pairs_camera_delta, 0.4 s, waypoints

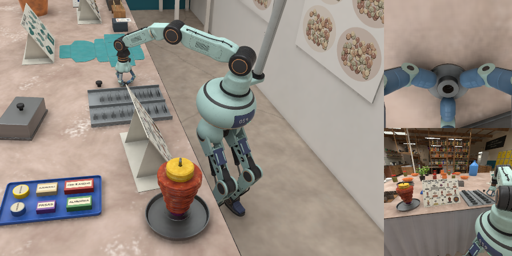R -404 -264 2225, -6 82 57, 73 42 -53, 29, tips 0 -22 132, 20 12 133, -19 11 132. Base. Camera 1060, 6 -82 -56

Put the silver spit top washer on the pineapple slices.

position x=+0 y=+0 z=+0 grip=-12 thumb thumb_x=+0 thumb_y=+5 thumb_z=+0 index index_x=-5 index_y=-3 index_z=+0 middle middle_x=+6 middle_y=-3 middle_z=+0
